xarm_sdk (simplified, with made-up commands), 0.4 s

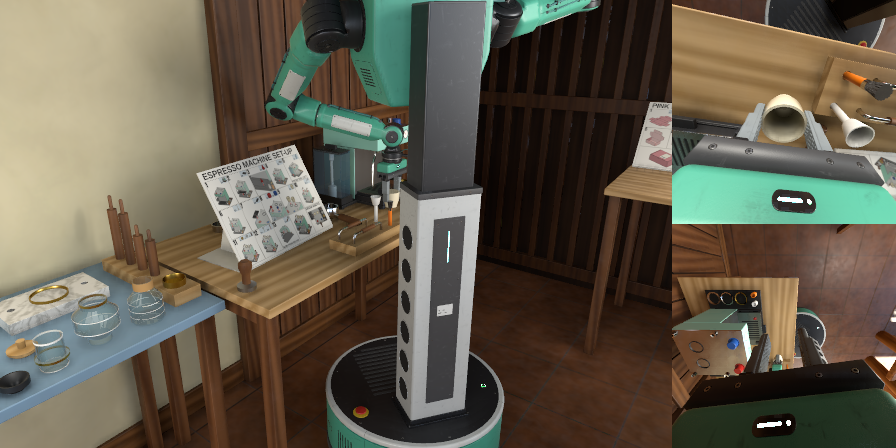R 455 -359 507, 0 0 -100, -70 -71 0, 40. L 261 -18 92, 0 1 -100, -57 82 0, 53. Base. Camera -1309 604 628, 90 -25 -35, -27 -96 -2
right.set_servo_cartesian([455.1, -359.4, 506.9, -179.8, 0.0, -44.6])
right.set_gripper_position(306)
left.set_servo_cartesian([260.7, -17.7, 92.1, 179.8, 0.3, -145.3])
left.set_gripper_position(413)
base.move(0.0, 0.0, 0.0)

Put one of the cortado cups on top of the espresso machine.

right.set_servo_cartesian([455.1, -359.2, 506.9, -179.9, 0.0, -44.6])
left.set_servo_cartesian([292.2, -4.0, 186.8, 179.7, 0.3, -145.3])
left.set_gripper_position(336)
base.move(-0.1, 0.1, 0.0)
